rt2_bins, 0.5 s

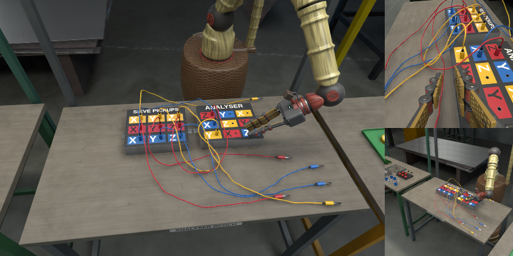R 587 38 126, -4 -79 -61, -100 5 0, 24. Base. Camera 1162 -269 809, -66 10 -75, 11 99 3

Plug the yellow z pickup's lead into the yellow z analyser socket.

0 194 184 139 201 124 120 209 128 128 128
